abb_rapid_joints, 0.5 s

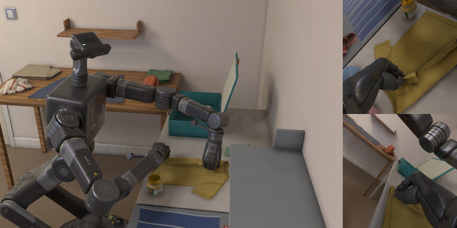R joints 63 43 -80 116 103 -28 -45, 362 32 26, 0 50 -86, 0 86 50, 0, tips 16 43 124, 22 54 127, 6 50 126, -13 49 122, -28 52 110. L joints 91 -3 -85 34 96 -85 -63, 593 5 29, 0 41 -91, 18 90 40, 0, tips 16 -41 125, 22 -55 127, 2 -49 125, -12 -49 122, -28 -51 109. Torso joints 207. Base. Camera 636 -1375 951, -13 89 -44, 99 15 0
T_ROB_R: MoveAbsJ [63.3,43.4,-79.9,115.6,102.6,-28.1,-45.0], vmax, fine, tool0;
T_ROB_R: g_MoveTo 0.0;
T_ROB_R: Set_thumb [16.3,42.7,124.3];
T_ROB_R: Set_index [22.2,53.5,126.6];
T_ROB_R: Set_middle [6.0,50.2,125.9];
T_ROB_R: Set_ring [-12.6,49.4,121.7];
T_ROB_R: Set_little [-28.3,51.6,109.6];
T_ROB_L: MoveAbsJ [90.9,-3.4,-85.4,33.6,96.2,-84.8,-62.9], vmax, fine, tool0;
T_ROB_L: g_MoveTo 0.0;
T_ROB_L: Set_thumb [15.9,-41.3,124.6];
T_ROB_L: Set_index [21.8,-54.9,126.5];
T_ROB_L: Set_middle [2.5,-48.5,125.0];
T_ROB_L: Set_ring [-12.5,-49.4,121.9];
T_ROB_L: Set_little [-27.9,-50.8,109.4];
Set_torso [207.5];
Set_base [0.0,0.0,0.0];

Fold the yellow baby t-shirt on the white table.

T_ROB_R: MoveAbsJ [63.1,44.8,-79.4,116.3,103.3,-28.9,-46.0], vmax, fine, tool0;
T_ROB_R: g_MoveTo 24.1;
T_ROB_R: Set_thumb [15.1,27.4,123.9];
T_ROB_R: Set_index [21.1,66.1,124.8];
T_ROB_R: Set_middle [3.8,65.3,124.7];
T_ROB_R: Set_ring [-12.6,65.9,121.7];
T_ROB_R: Set_little [-27.6,67.5,109.2];
T_ROB_L: MoveAbsJ [90.9,-4.8,-85.0,32.3,96.1,-84.4,-63.0], vmax, fine, tool0;
T_ROB_L: g_MoveTo 23.6;
T_ROB_L: Set_thumb [15.0,-28.0,124.1];
T_ROB_L: Set_index [20.9,-66.4,125.3];
T_ROB_L: Set_middle [4.7,-66.3,124.9];
T_ROB_L: Set_ring [-13.0,-65.7,122.0];
T_ROB_L: Set_little [-27.6,-67.4,109.0];
Set_base [0.0,0.1,0.0];
